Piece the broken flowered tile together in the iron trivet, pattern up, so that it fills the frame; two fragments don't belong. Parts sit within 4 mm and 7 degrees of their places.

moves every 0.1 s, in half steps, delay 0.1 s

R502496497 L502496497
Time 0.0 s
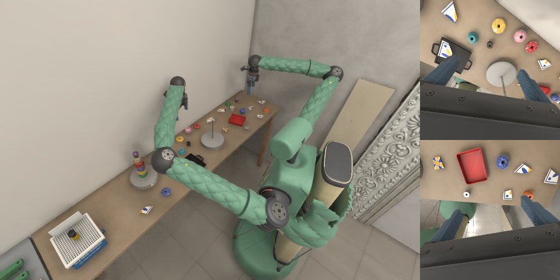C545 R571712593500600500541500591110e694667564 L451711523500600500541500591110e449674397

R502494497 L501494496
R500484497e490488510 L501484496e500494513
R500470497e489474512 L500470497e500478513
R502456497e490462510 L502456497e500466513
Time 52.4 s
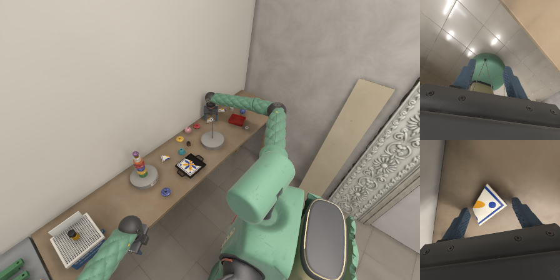C545 R498779588500600500600500491079e602703518 L417760340500600500525500597052e392673220

hold
R501496498
hold
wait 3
R500480497
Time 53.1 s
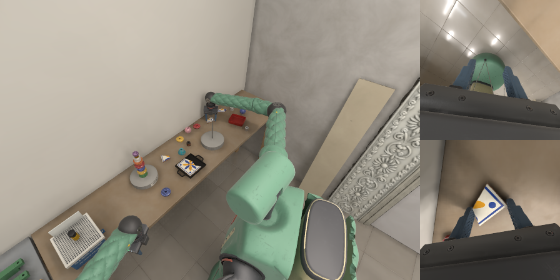C545 R498779588500600499600500491061e602703518 L417760340500600500525500597052e392673220

R499458494
R493428482
R485410466
R467422435
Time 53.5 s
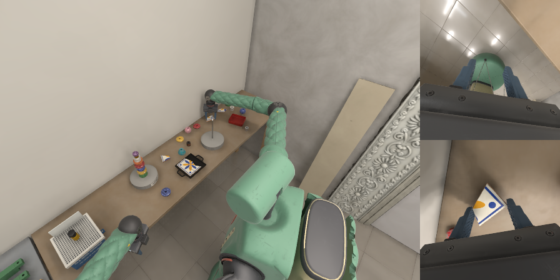C545 R497769586500600500600500491061e603701518 L417760340500600500525500597052e392673220

R450446404500494500500
R443472386500472500500
R444490382500448500500
R444498375500428500500
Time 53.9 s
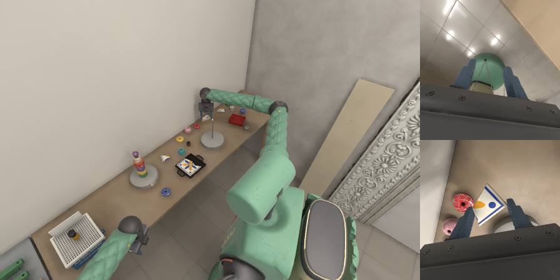C545 R486760566500600500600500505061e603700518 L417760340500600500525500597052e392673220

R448498373498416499500
R456496376497412500500
R460496374499408502500e474512508
R466496376500406500500
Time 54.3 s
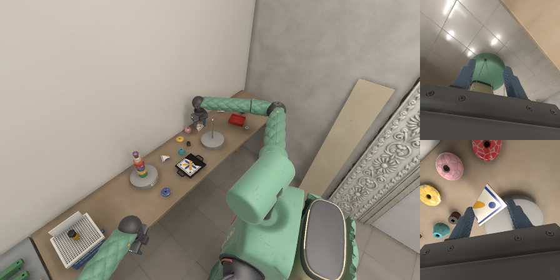C545 R475760540500600500579500561061e600702519 L417760340500600500525500597052e392673221

R469496376500406500500
R473498374498408499500
R476498369498410499500
R481500370498416499500
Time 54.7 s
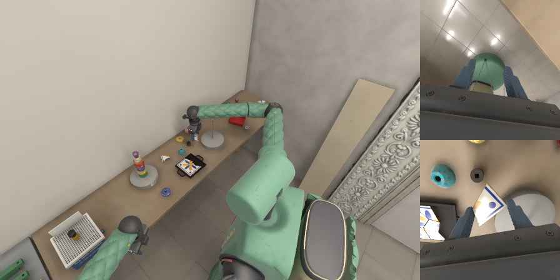C545 R469760514500600501522499598061e594706520 L417760340500600500525500597052e392673221

R483506377500426500500
R488524400499446502500
R493540430497466500500
R497540460498482499500
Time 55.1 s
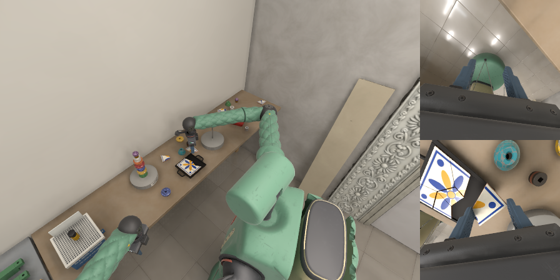C545 R465764491500600500474500597061e588711521 L417760340500600500525500597052e391673221

R499530482500494500500
R501514496
hold
hold
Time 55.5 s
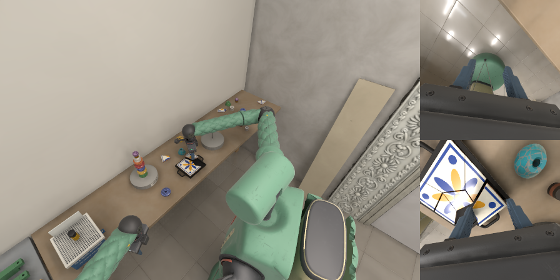C545 R465770487500600500469500595061e587713521 L417760340500600500525500597052e391673221

hold
R498504499
R498510499500500497500
R500512497
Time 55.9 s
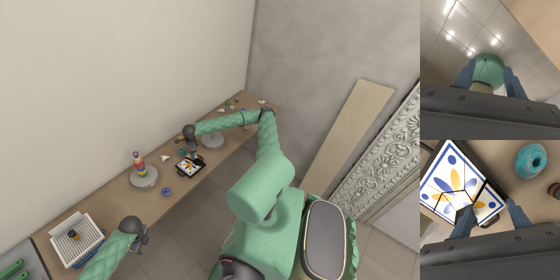C545 R465771487500600500469500595061e586713521 L417760340500600500525500597052e392673221

R500508497
R501504496
R500500493
R500500493e489504502
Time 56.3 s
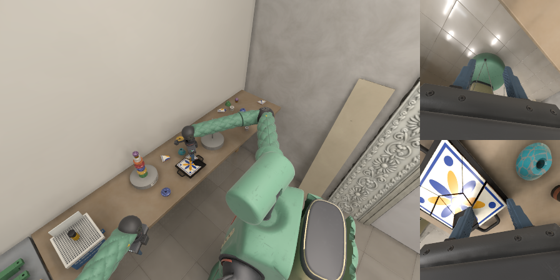C545 R465773487501600500469501595061e586714521 L417760340500600500525500597052e392673221

R501502496e489502502
R502500501
hold
hold
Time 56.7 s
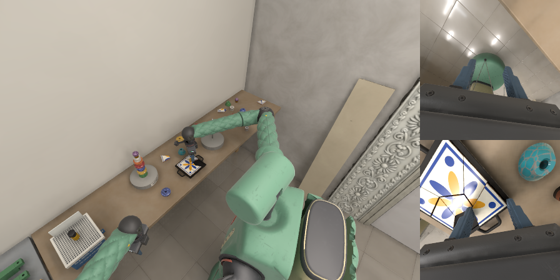C545 R464774487501600500469501595061e586713521 L417760340500600500525500597052e391673221

hold
R501498498500500500510
R501498498500500500506
hold
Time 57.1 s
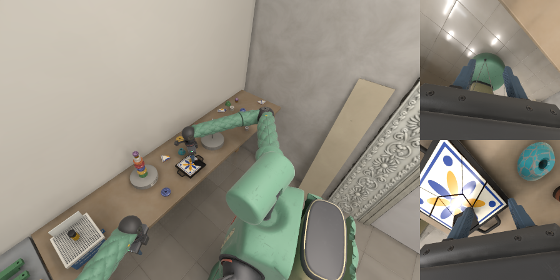C545 R465774487501600500469501595069e586713521 L417760340500600500525500597052e391673221

hold
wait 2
R501478498502500501500
R499456502500500503500
R499424512
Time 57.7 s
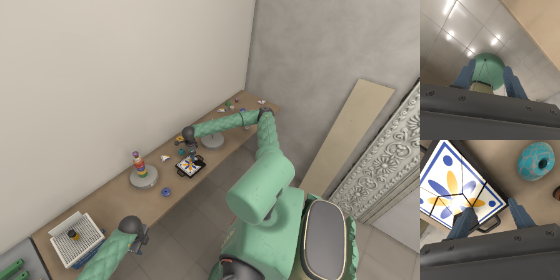C545 R465771487501600500469500595067e586712521 L417760340500600500525500597052e391673221

R497408530
R495420569
R493450605
R496472628
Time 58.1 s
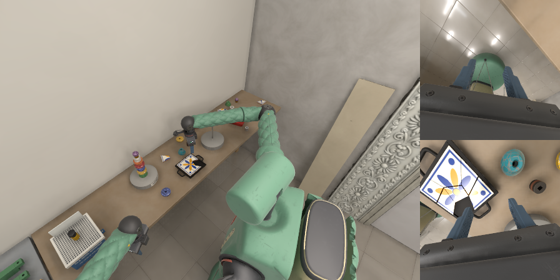C545 R464757495500600500469500595067e587709521 L417760340500600500525500597052e391672221

R503482635
R515488632
R526490631
R539492627
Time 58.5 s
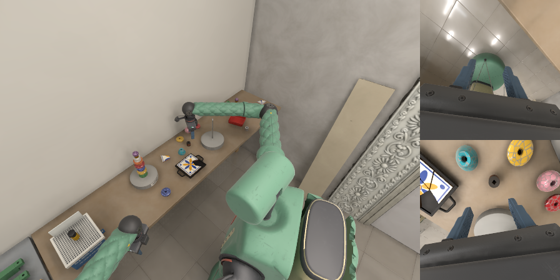C545 R465753527500600499469501595067e592706520 L417760340500600500525500597052e392673221

R547494626
R558498625503502500500
R565502620503504500500
R569506615503510500500
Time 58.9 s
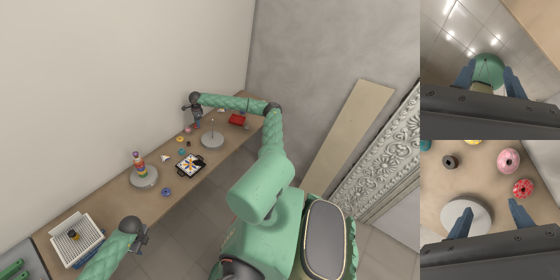C545 R476753554500600499470501595067e598702519 L417760340500600500525500597052e392673221

R571506612502514501500
R575506610502516501500
R577506611503518500500
R578508609503520500500
